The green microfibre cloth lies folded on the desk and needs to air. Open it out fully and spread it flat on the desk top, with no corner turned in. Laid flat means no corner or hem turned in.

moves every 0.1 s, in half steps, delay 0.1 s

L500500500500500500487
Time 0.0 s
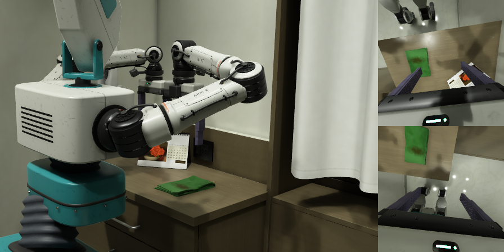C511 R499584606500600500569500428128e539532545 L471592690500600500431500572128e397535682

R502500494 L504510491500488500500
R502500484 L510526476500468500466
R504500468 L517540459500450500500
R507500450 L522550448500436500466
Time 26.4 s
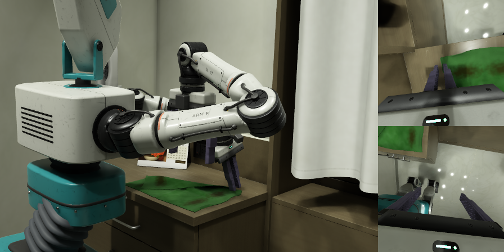C511 R505584557500600500569500428128e541543496 L545637658526596510431525432016e453560650

L483462485
L493488494
hold
hold
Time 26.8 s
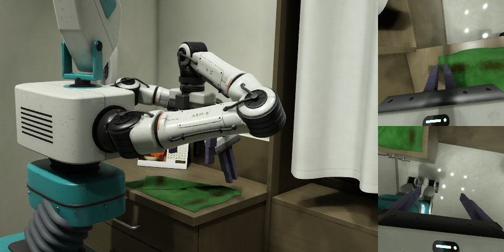C511 R505584557500600500569500428128e541543496 L543631656526596510431525432016e451555653

L489474501498496501500
L472452503498490501504
L434466506495478505500
L401498507492466508508
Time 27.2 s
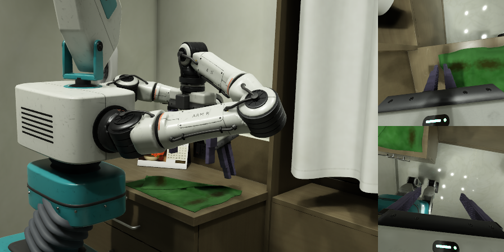C511 R505584557500600500569500428128e541543496 L538625656525596510435524428016e446548658

L385512512489460512500
L382514511489460512506
L380516510489460512500
L380516510491460512504
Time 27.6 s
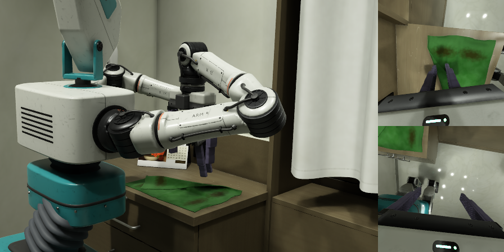C511 R505584557500600500569500428128e541543496 L514627658516598508457514411028e430542671

L382516509490458514500
L380516508488458513503e427484533
L382516509489460512500
L390520509491462512500
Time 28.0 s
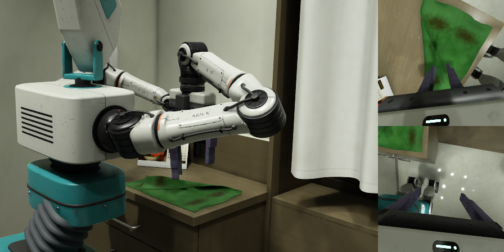C511 R505584557500600500569500428128e541543496 L488630660506600504486505401035e413539679

L422536505494474509500
L460546502497486505500
L483532502497494503500
L496512501
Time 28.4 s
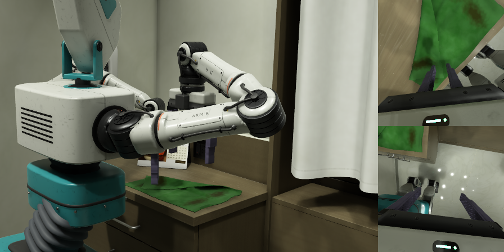C511 R505584557500600500569500428128e541543496 L474638661501600500503500400035e407542682

hold
hold
L500500500
L500504500
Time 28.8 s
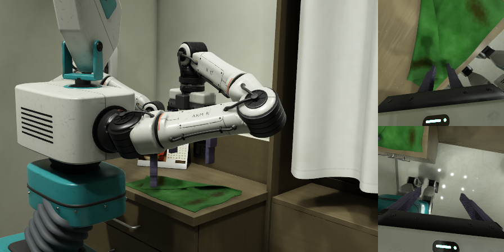C511 R505584557500600500569500428128e541543496 L474638661501600500503500400035e407542682

L499508502501500502500
L499510502
L500510500
L500512500
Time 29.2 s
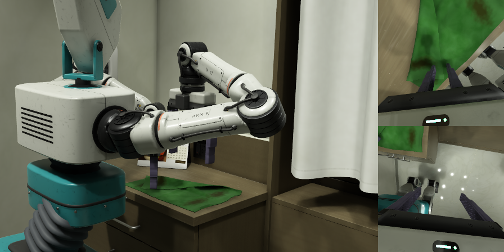C511 R505584557500600500569500428128e541543496 L473640661499600500503500400035e408543682

L500512500
L500510500
L500510500
L500512500
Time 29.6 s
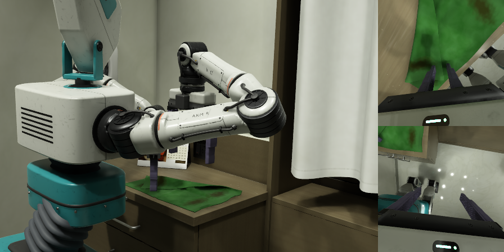C511 R505584556500600500569500428128e541543496 L473642661499600501503501400035e408544682

L500516500
L500500500
hold
hold
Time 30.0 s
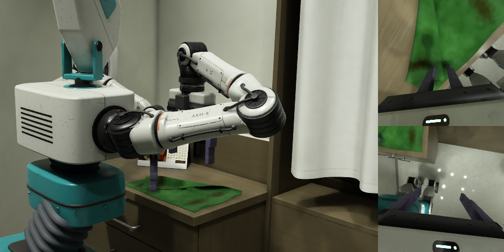C511 R505585557500600500569500428128e541543496 L473642661499600501503501400035e408544682

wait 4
L500500500
hold
hold
L501500504498500499491
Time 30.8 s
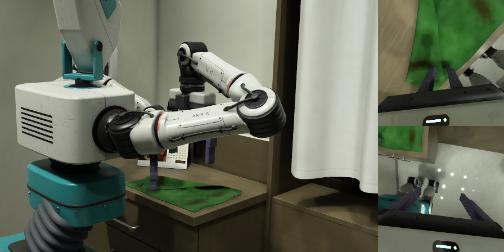C511 R505584557500600500569500428128e541543496 L473642661499600500503500400035e408544682

L500500508498502499481
L501502513
L501502513500500500477
L499500512
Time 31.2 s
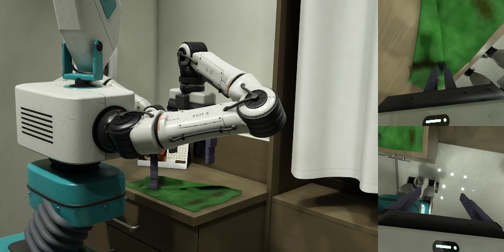C511 R505584557500600500569500428128e541543496 L474642663500600500503500400003e407544682

L499502510
L500502508
hold
hold
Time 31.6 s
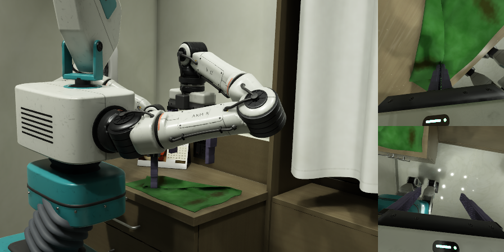C511 R505584557500600500569500428128e541543496 L473641665500600500503500400003e407545683

L499498502
L499488504500502500500
L501472511500506500500
L506456526500516500500
L508446539500524500500
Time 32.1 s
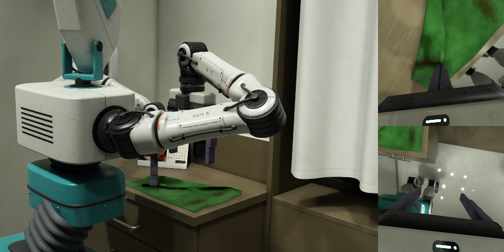C511 R505584557500600500569500428128e541543496 L474637667500600500499500400003e405543683

L508448548500530500500
L508456550500532500500
L504476532500520500500
L501494511
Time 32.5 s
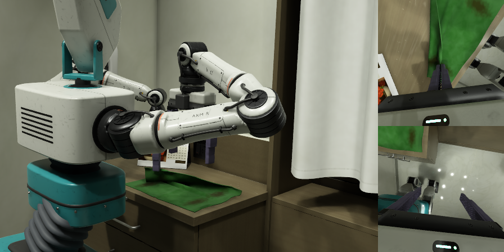C511 R505584557500600500569500428128e541543496 L475627677500600499478499402003e402541683

hold
hold
L500500500
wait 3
L510484523501514498500
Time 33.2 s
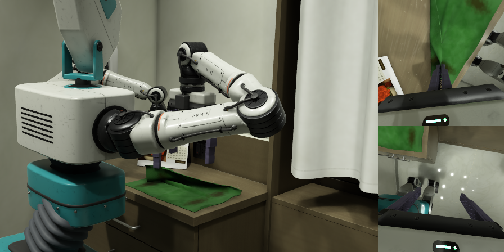C511 R505584557500600500569500428128e541543496 L475627677500600500477500403003e403541683

L521468547502528499500
L530462568505540497500
L536472584507550496500e522502495
L538502591510554494500e526514496
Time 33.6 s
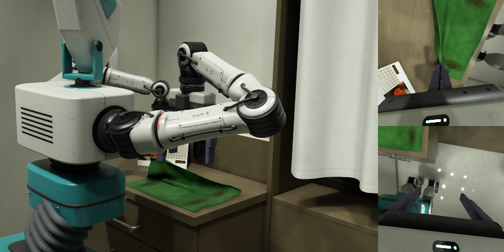C511 R505584557500600500569500428128e541543496 L480620689502600502455502411003e406542682

L537538586512552493500
L537566572510538494500
L535578555507522496500
L530572537
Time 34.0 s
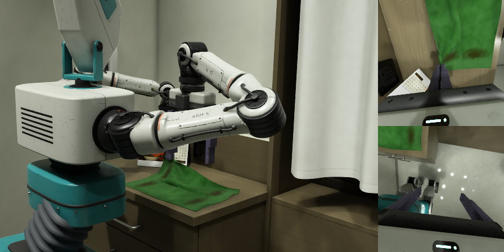C511 R505584557500600500569500428128e541543496 L488629706507600506429509430003e413551682

L523554523502502499513
L512530511
L503510503
hold
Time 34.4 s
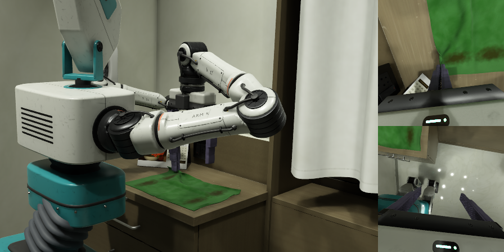C511 R505584557500600500569500428128e541543496 L492639710507600507428510431003e418556681

hold
hold
L500496500
L497480497
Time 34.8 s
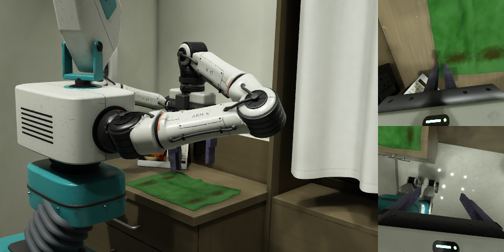C511 R505584557500600500569500428128e541543496 L492639710508599507428510431016e418556681

L492464492500500500492
L485480486
L482508481500500500491
L488530489
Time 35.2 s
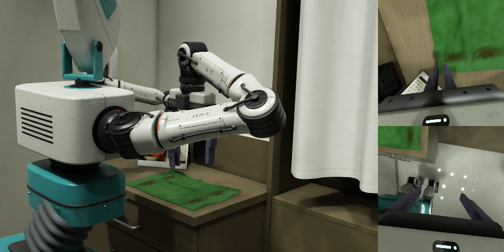C511 R505584556500600500569500428128e541543496 L490635708508599508428511432005e413553682

L497538497
L501532502
L503518503500500500510
L505508503
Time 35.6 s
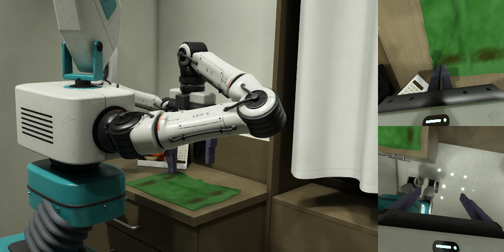C511 R505584557500600500569500428128e541543496 L489641707508599507428511431005e414556682

L509502506500500500520
L510500509
L510500511500500500529
L508502508
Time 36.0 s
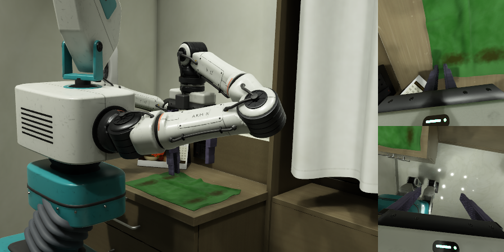C511 R505584557500600500569500428128e541543496 L491641709508599507428511431033e417557681

L508502508
L507500506
L505498505500500500490
L508488508500500500490
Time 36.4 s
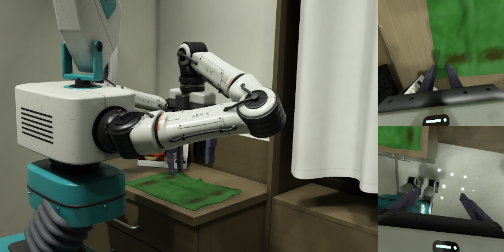C511 R505584557500600500569500428128e541543496 L492641710507599507428510431035e419557680

L515480512500500500490
L519486515
L516502517502500501487
L513516514
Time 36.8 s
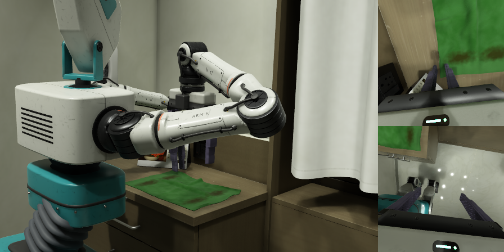C511 R505584557500600500569500428128e541543496 L495639713507600507428510431017e424558678

L510520509501500498500
L507514506
hold
hold
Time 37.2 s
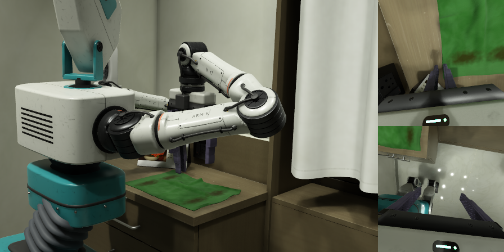C511 R505584557500600500569500428128e541543496 L497642715508599507428511431016e426561677

L500500500
L498490499
L495476497
L485456486
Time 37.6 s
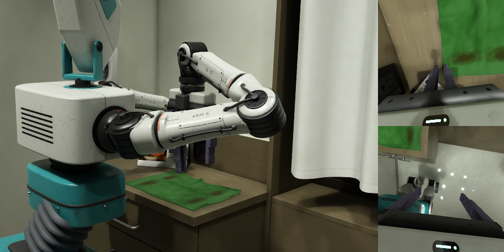C511 R505584557500600500569500428128e541543496 L497640714508599507428511431016e425559677

L478446480
L483464485e477464509
Le496484501
hold
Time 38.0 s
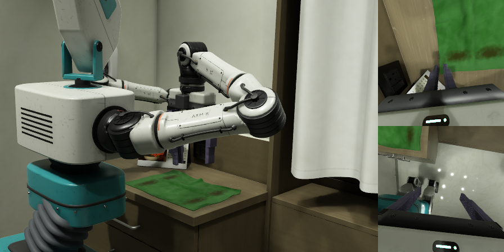C511 R505584557500600500569500428128e541543496 L494632711508599508428511431016e419552680

hold
L521500474499500502497
L545500446498500501494
L565500424497500503500
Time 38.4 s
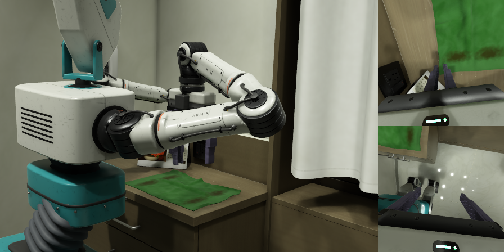C511 R505584557500600500569500428128e541543496 L497632707507599507428510431016e423553678

L574502416499500504492
L579506411499500504500
L574514416498500501500
L551536445
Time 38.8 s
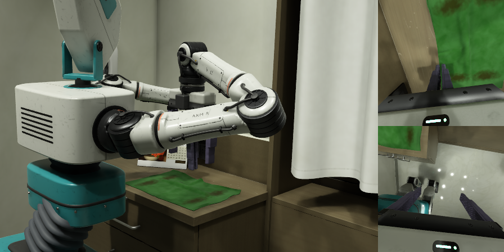C511 R505584557500600500569500428128e541543496 L513633689505600505428507431007e439556667

L526552480
L509542498
L503522503
L508508510500500500500
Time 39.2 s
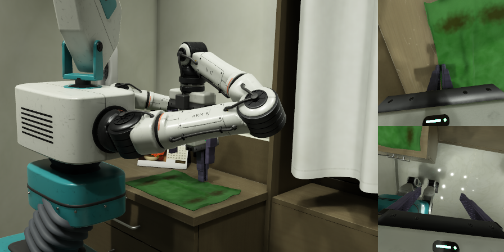C511 R505584557500600500569500428128e541543496 L518641684505600505428507431007e443561663

L513502514
L510500509
L503494503
L498470499
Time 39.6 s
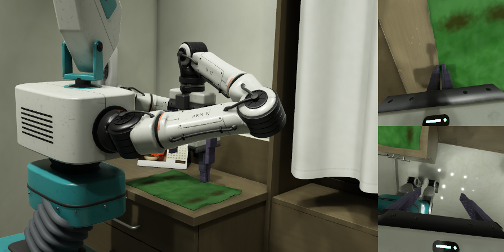C511 R505584557500600500569500428128e541543496 L520642686504600504428506431007e447563659

L500452492501500498500
L524460463502500492500
L551482431502500486504
L568490412503500482504
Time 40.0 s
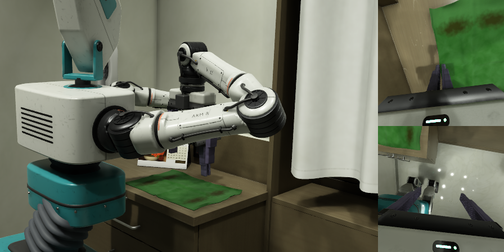C511 R505584557500600500569500428128e541543496 L524634681509599505428510431007e445557660

L571492409503500480504
L563502417503500482497
L551516439502500486500
L532524471502500492500
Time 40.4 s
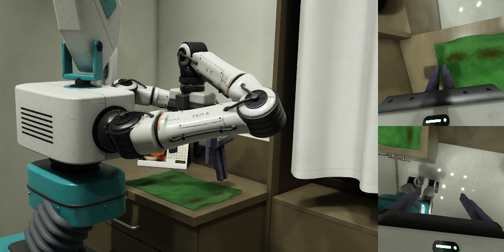C511 R505584557500600500569500428128e541543496 L538634662521597508430521431011e450557655

L519524499501500496500
L513522512
L513522514
L510518511
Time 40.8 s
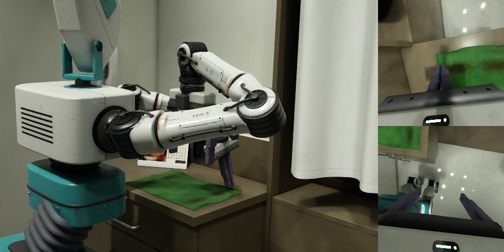C511 R505584557500600500569500428128e541543496 L542639662524597508431523432005e453562651

L507512506
L503506503
L502500501500500500497
L501490502
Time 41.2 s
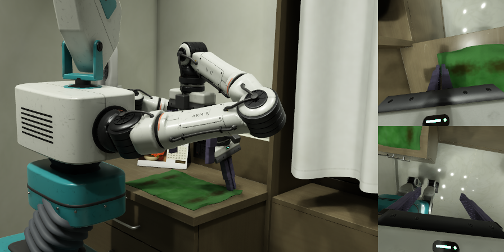C511 R505584557500600500569500428128e541543496 L543641663524597508431523432005e454564649

L499476498
L487456486500500500505
L475448477e470444538
L479464484e479456524
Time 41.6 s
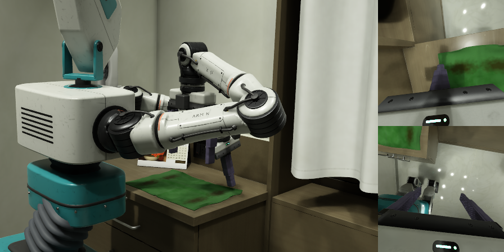C511 R505584557500600500569500428128e541543496 L542634661524597508431523432000e450556654

L491488496e492482506
Le498502501
hold
hold
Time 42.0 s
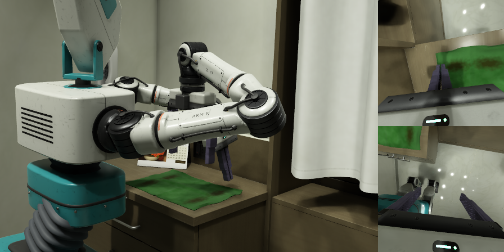C511 R505584557500600500569500428128e541543496 L540631660524597508431523432004e449554655

hold
L501500498
hold
hold
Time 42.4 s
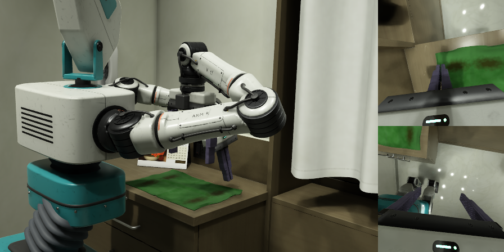C511 R505584557500600500569500428128e541543496 L540631660524597508431523432004e450554655

L503514513502500499500
L506528526
L508532525
L510528517
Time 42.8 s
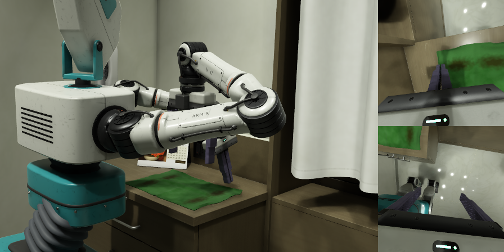C511 R505584557500600500569500428128e541543496 L541636664524597509431524432004e450558654

L513524512
L513522512
L508516508501500498500
L505510505501500496500
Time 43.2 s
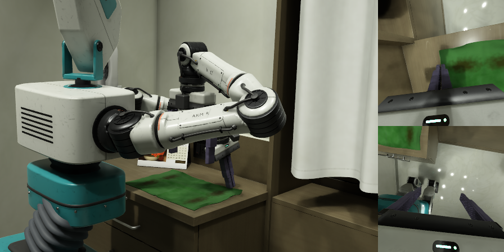C511 R505584557500600500569500428128e541543496 L543641666525597509431524432004e453563650

L503506503
L501502502501500498500
L502498499
L505494495
